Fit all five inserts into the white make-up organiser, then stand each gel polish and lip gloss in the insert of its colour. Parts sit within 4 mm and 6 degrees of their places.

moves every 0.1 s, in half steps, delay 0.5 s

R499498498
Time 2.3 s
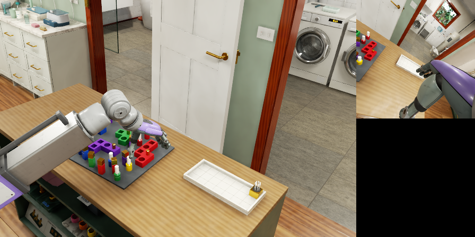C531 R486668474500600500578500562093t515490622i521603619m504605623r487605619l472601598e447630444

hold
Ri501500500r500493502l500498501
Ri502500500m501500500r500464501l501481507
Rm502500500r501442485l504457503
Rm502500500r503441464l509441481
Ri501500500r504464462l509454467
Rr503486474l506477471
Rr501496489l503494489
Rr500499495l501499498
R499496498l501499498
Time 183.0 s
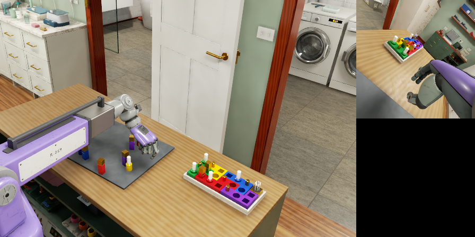C531 R477718533500600501588500453030t515525622i524570623m507570623r491531579l482532570e440665520

R400500497498494501500
R414502497501494502500
R441508498501496502500
R466512499
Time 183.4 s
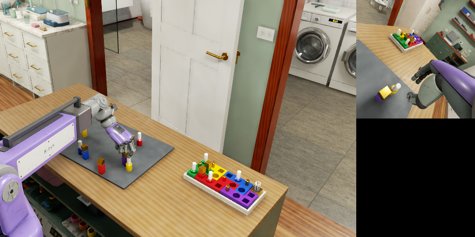C531 R454718533500600501590500457030t515525622i524570623m507570623r491531579l482532570e420665517

hold
R497502499
hold
hold
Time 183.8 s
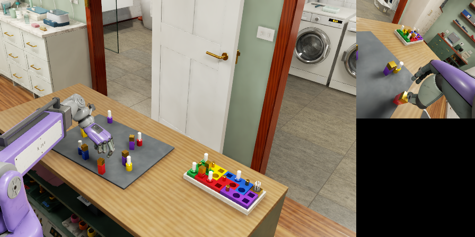C531 R436719532501600501592499460030t515525622i524570623m507570623r491531579l482532570e405666514

hold
hold
hold
R502500499
hold
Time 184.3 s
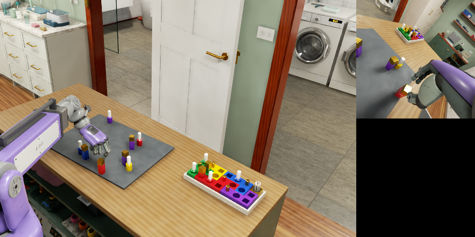C531 R434720532500600500592500460030t515525622i524570623m507570623r491531579l482532570e403667515

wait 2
R502510499
R502526499500502500500
R502542499500504500500
R500546500500504500500
R500540500
R501526497
R501512497
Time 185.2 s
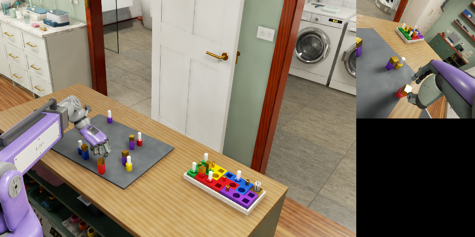C531 R434722532500600500592500460030t515525622i524570623m507570623r491531579l482532570e404669515

hold
hold
hold
Rt500504500i500498500m500496500
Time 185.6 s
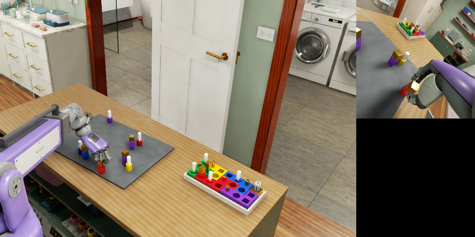C531 R434731533500600500591500458030t515525622i524570623m507570623r491531579l482532570e404676516

Rt500506500i500497500m500494500
Ri500497501m500494500
Rt500505500i500497501m500494500
Rt500502500i500495500m500496500
Rt500500499i500492499m500499500
Rt500500499m500500499
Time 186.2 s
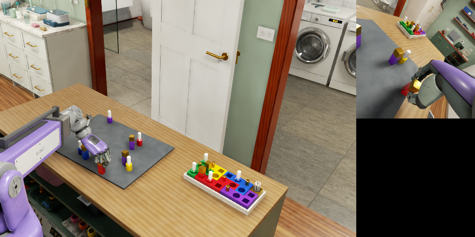C531 R434732533500600500591500458027t515527622i524569623m507568623r491531579l482532570e404676516

Rt501508498i500498500m500495498r500500499
Rt502516495i499498499m499492497r501499496l501500497
Rt503520494i499495499m499491497l502499496
R503490498t502518494i499493498r500499496
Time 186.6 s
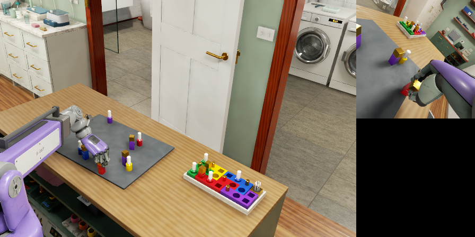C531 R434732533500600500591500458020t515529623i524564623m507564624r491531579l482532570e404676516

R506478498500498500500i499491498m500490496r500499496l502499496
R521462496500494500500t501516495r500499496l501499496
R545450492500486500500r500499496l501499496
R572450486500478500500r500499496l501499496
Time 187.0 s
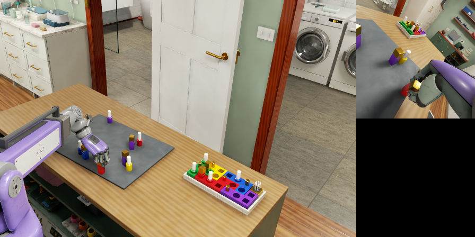C531 R434732533500600500591500458018t515530622i524563623m506563623r492531577l482532568e404676516

R592458482500472500500i498492498r500499496
R600470481500468500500r500499496l500500498
R605478481502468499500r500499496l500501499
R609484480502466499500
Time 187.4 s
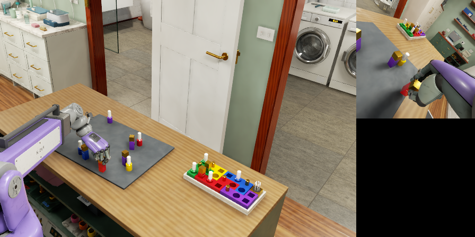C531 R437726532500600500592500461017t515531622i524563623m507563623r492529572l484530563e407671514

R609486480502466499500r500500497l500501499
R609488480502466499500
R609490480501466497500
R609490480501466497500r500501497l501500500
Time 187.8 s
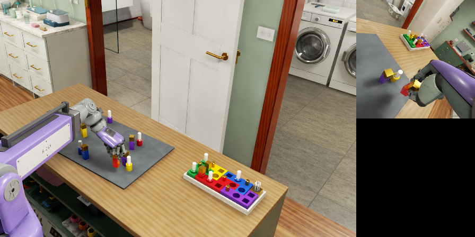C531 R456719529499600499598501481017t515531622i523563623m507563623r492528568l484530559e423665506

R609490480502466499500
R609490480502466499500
R612490481502466499500
R609490480502466499500
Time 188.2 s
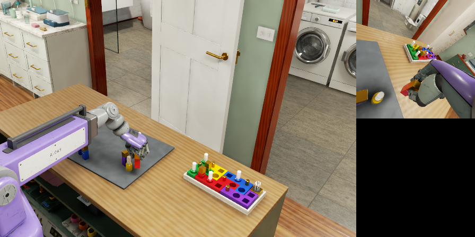C531 R479716525499600500600501505017t515531622i523563623m507563623r492528566l483531557e442663497

R609490480502466499500
R609490480502466499500
R609490480502468499500
R608490481502468499500
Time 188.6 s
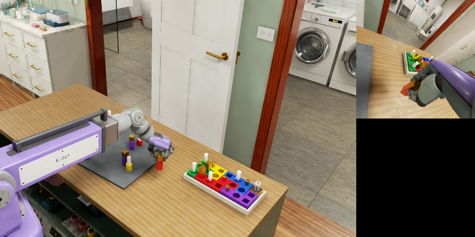C531 R501714522499600499595501530017t515531622i523563623m507563623r492529565l483531557e463662490

R607490480501466497500
R600490481501468497500
R592490482502472499500
R572492486502478499500
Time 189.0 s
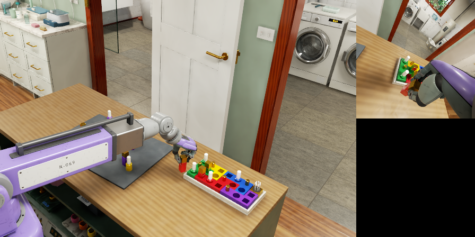C531 R524712518499600500585501552017t515531622i523563623m507563623r492529565l483531557e486660484

R548494490502484499500
R524496493500490500500
R509496496
hold
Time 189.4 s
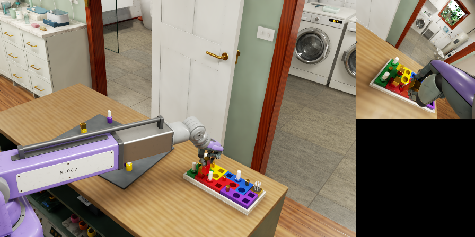C531 R546711514499600500571501571017t515531622i523563623m507563623r492529565l483531557e510659479

hold
hold
hold
hold
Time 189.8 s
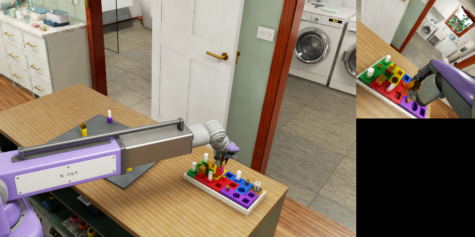C531 R556710513499600500563500578017t515531622i523563623m507563623r492529565l483531557e519659477

R497498499
Ri500493499m499490496
R497498499
hold
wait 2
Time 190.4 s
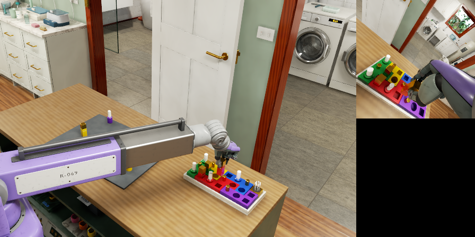C531 R555710513499600500563500578017t515531622i523563623m507563623r492529565l483531557e519659477

R499510498498502501500
R501526497497504499500
R501546497
R501556497
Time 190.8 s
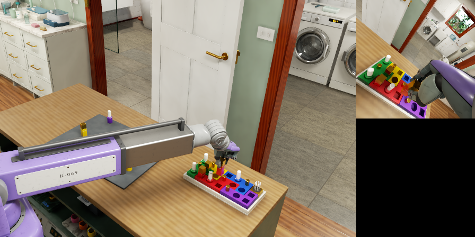C531 R555710513499600500563500578017t515530622i524562623m507562623r492529565l483531557e519659477

R499556498
R499546498500500500500
R499538498
R499532498
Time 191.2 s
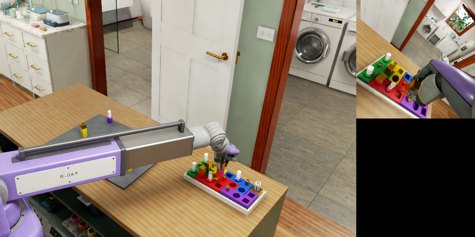C531 R556716513499600499564501576017t515530622i524562623m507562623r492529565l483531557e518663478

R499526498
R499518498
R499510498
hold
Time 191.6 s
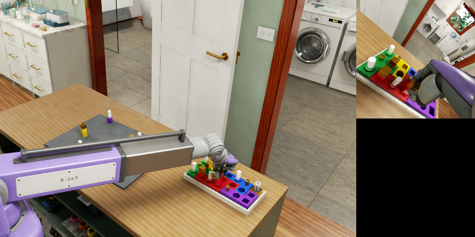C531 R556726513499600499564501576017t515530622i524562623m507562623r492529565l483531557e519672478

hold
Rt500508497i499497499m500495498r500500499
Rt500499500i500499500m500501500r500500499
Ri500501500r499500500
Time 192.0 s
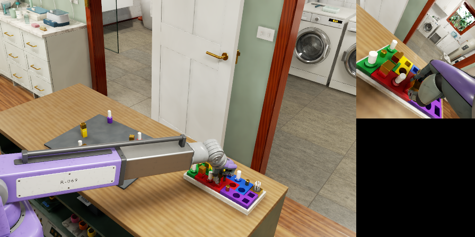C531 R556731513499600499564501576017t515530622i524562623m507562623r492529565l483531557e519676478

Rm500501500r499500500
Rt500500499i500501500m500501500r500500499
Rt500499500i500502500m500501500r500500499
Rt500496500i500509501m500505500r500500501l500500501
Rt500495500i500507500m500506500r500500504l500500506
Rt500497500i500504500r499502509l500499507
Rt500500499l499501508
Rt500501500i499499500r499502506
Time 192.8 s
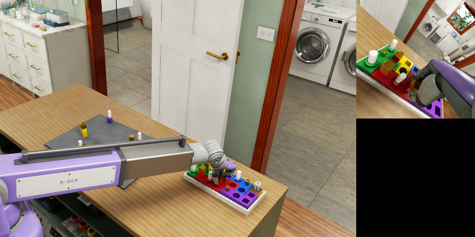C531 R556731513499600499564501576021t515528622i524564623m507564623r492529565l483531557e519677478

Rl500501504
R499490498r500501503
R499476498l500501502
R499460498l500501502
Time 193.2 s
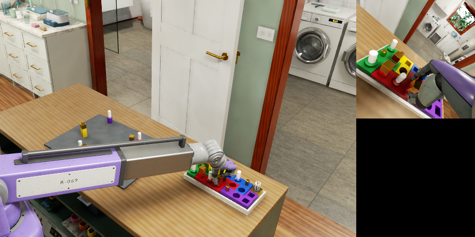C531 R556731513499600499564501576032t515524622i524571623m507570623r492529572l483530563e519677478

R499444498l500501503
R486444504
R467460515500502500500
R445476529
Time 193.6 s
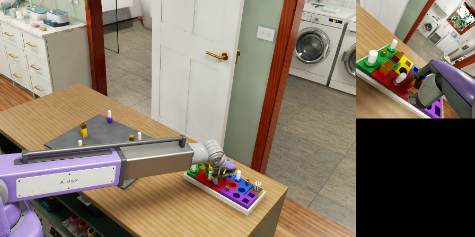C531 R556730513499600499564501576030t515525622i523570623m507570623r491531577l482531568e519675478

R424490541500504500500
R408496549
R402498551500504500500
R403498550501504502500
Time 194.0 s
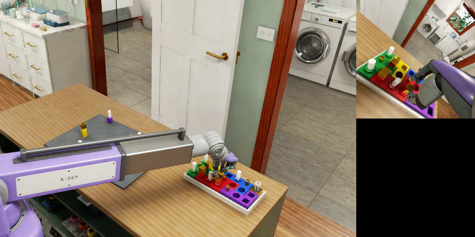C531 R554720514499600499565501576030t515525622i523570623m507570623r491532578l482532570e516667479

R405500552501504502500
R405500552500504500500
R405498552500504500500
R405498552500504500500
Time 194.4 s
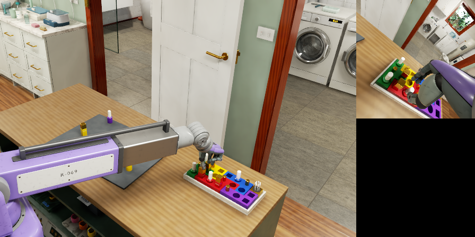C531 R538718523500600498566501575030t515525622i523570623m507570623r491532578l482532570e499665487

R405498552501504502500
R403498550503504501500
R405498549
R405498552500502500500
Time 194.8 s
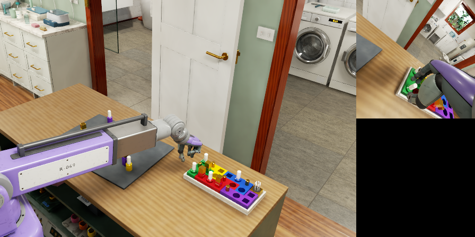C531 R517719534500600498569501573030t515525622i523570623m507570623r491532578l482532570e480665496

R406498550500504500500
R405498552500504500500
R405500552501504502500
R405500552501504502500
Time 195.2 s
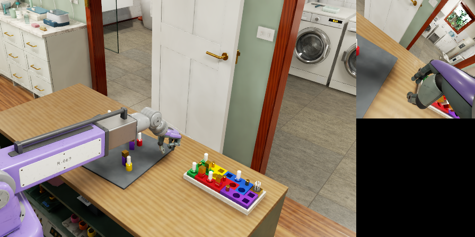C531 R497719545500600499571501570030t515525622i523570623m507570623r491532578l482532570e462666505

R405498549501504502500
R406496550
R406498550500504500500
R405500552500504500500
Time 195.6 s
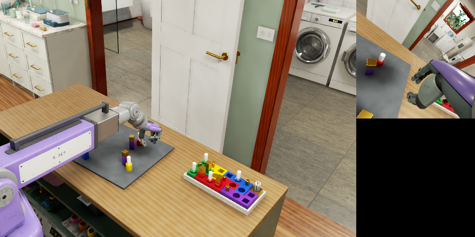C531 R477719556500600499573500568030t515525622i523570623m507570623r491532578l482532570e445666514

R405498552501504502500
R405498552501504502500
R406498550
R405498552502504499500
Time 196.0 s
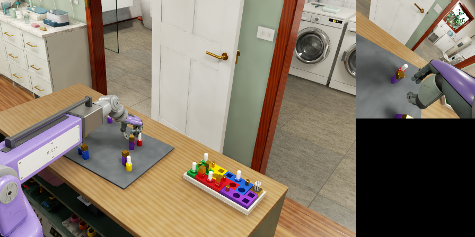C531 R457719567500600499575501566030t515525622i523570623m507570623r491532578l482532570e428666524

R405498552
R403500550501504502500
R406498550501504502500
R410498548
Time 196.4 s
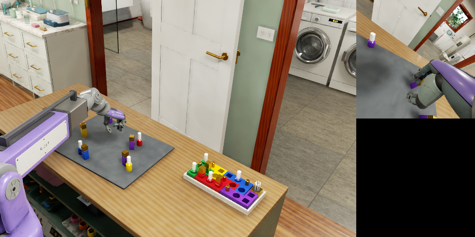C531 R437719579500600499577500564030t515525622i523570623m507570623r491532578l482532570e411666535

R419500544500502500500
R436504533
R462510518501502502500
R483510507
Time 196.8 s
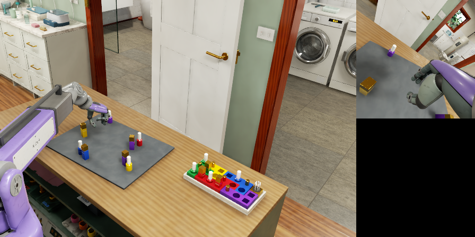C531 R417719590501600500579500561030t515525622i523570623m507570623r491532578l482532570e394666546

R494504502
R500498500500500500500
hold
hold
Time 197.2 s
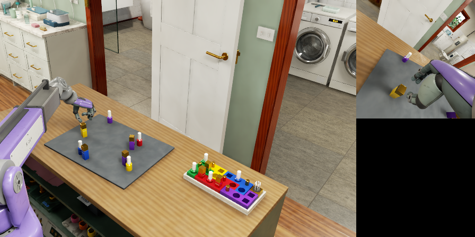C531 R401720598501600500580499560030t515525622i523570623m507570623r491532578l482532570e382668554

hold
hold
R503498498
hold
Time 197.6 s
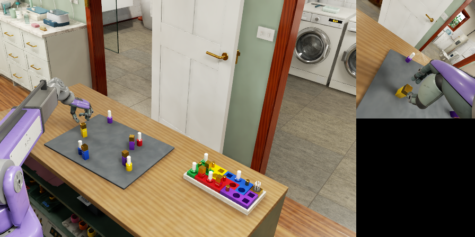C531 R400721599500600500580500560030t515525622i523570623m507570623r491532578l482532570e381668554

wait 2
R501510497500496500500
R498524497500492500500
R499538498501492502500
R499542498
R501536497500498500500
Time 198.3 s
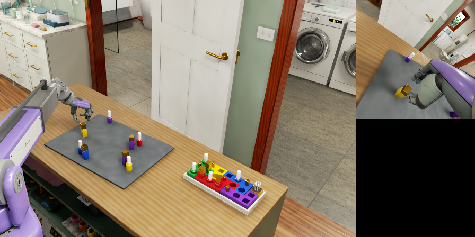C531 R400721599500600500580500560030t515525622i523570623m507570623r491532578l482532570e382668554

R499524498
R499512498
hold
hold
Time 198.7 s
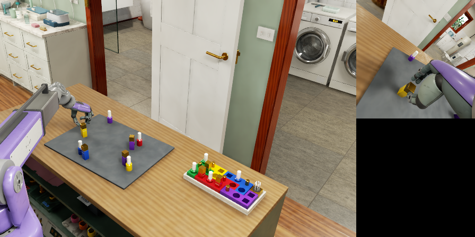C531 R400728599500600500577500563030t515525622i523570623m507570623r491532578l482532570e382674553

Rt500502500i500495500m500497500
Rt500506500i500491499m500494500
Ri500491499m500494500
Rt500505500i500494499m500494500
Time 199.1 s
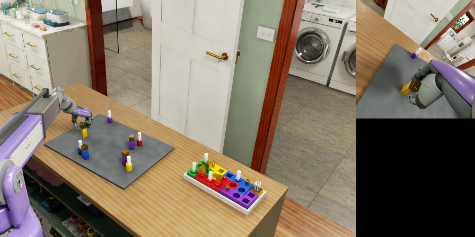C531 R400732599500600500577500564030t515525622i523570623m507570623r491532578l482532570e382677553

Rt500500499i500501500m500494499
Rt501503499i500499500m499498499
Rt501510497i499496499m499497498r500499498l500500499
Rt501516495i499493498m499495497r500499496l501499497
R501496497t501517494i499492498m500492497l502499496
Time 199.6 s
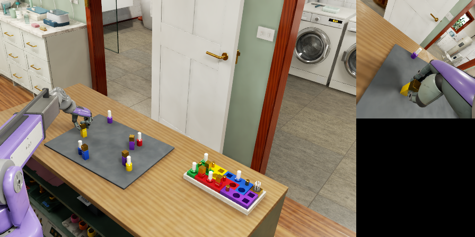C531 R400732599500600500577500564020t515528623i524562623m507564623r491532578l482532570e382677553

R503484498r500499496l502500496
R505468497t501515495r500499496l502500496
R516446492i499491498r500499496l501499496
R532428486r500499496l501499496
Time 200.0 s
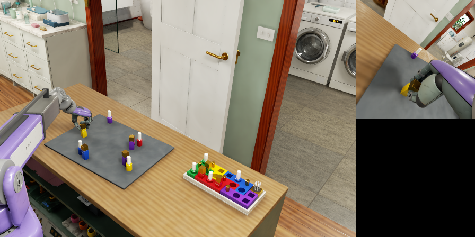C531 R400732599500600500577500564018t515530622i524562623m506563623r492531577l482532569e382677553

R554426476500498500500r500499496l500499496
R575436469r500499496
R588454463500496500500t502516495i498493498r500499496l500500498
R596468460500496500500r500499496
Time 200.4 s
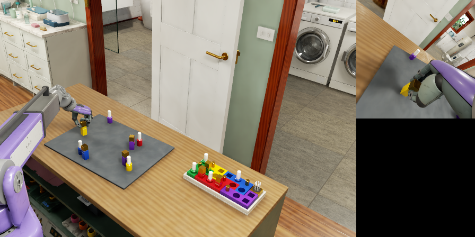C531 R401726599500600500577500564017t515530622i524562623m507563623r492530572l484531563e383672553

R600482460500496500500
R600490460i499492498r500500497l500501499
R599494458500498500500
R599496458500496500500
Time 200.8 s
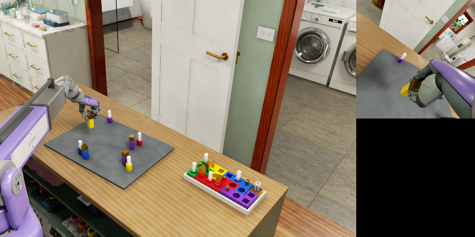C531 R415713593500600500576500565017t514530622i524561623m507563623r492529568l483530559e396661547

R602498458t502515495r500501498
R602498458501496497500
R599498458
R601496457500496500500
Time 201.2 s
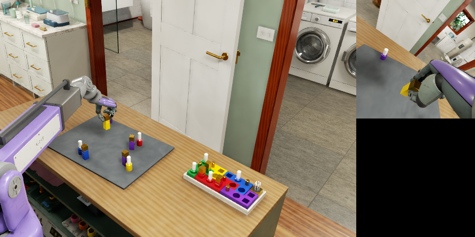C531 R436711585499600500574501567017t515530622i524562623m507563623r492528565l483531557e414659538

R601496457500496500500
R599496458
R599498458502498499500
R602498458500496500500
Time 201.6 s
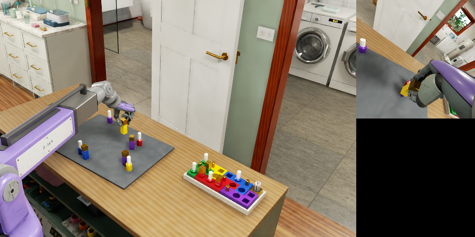C531 R457711576500600500572500569017t515530622i524562623m507563623r492529564l483531556e432659531

R599498458
R599496458499498498500
R599496458501496497500
R599498458
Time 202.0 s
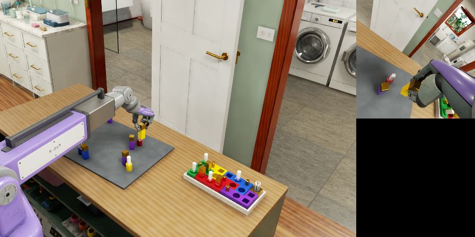C531 R479710568499600500571500571017t515530622i524562623m507563623r492529564l483531556e450659523

R599498458500498500500
R599496458500496500500
R601496457
R601498457502498499500
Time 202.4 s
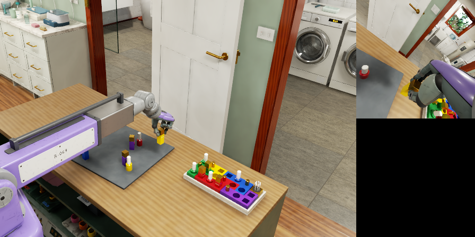C531 R500710560500600500569500573017t515530622i524562623m507563623r492529564l483531556e469659517

R599498458500496500500
R599496458
R599496458499496498500
R597498457
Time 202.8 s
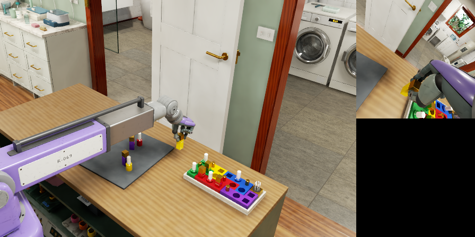C531 R521710551500600500567500574017t515530622i524562623m507563623r492529564l483531556e488659510

R592498461502498499500
R576496466502498499500
R555496475
R532496483
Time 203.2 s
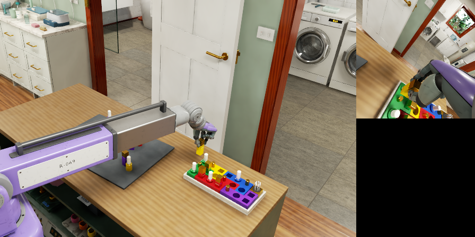C531 R542710543499600500565501576017t515530622i524562623m507563623r492529564l483531556e507659504

R513498491
hold
hold
hold
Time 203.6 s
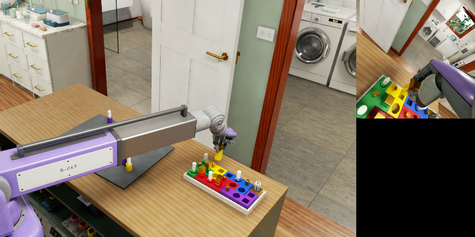C531 R559710536500600500564500577017t515530622i524562623m507563623r492529564l483531556e523659498

hold
hold
R497498499500498500500
hold
hold
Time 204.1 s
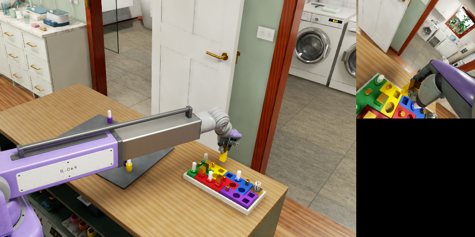C531 R561710535500600500564500577017t515530622i524562623m507563623r492529564l483531556e525659498

hold
R500506500500506500500
R500518500501510502500
R500538500503510501500
R502554499503506501500
R499558498
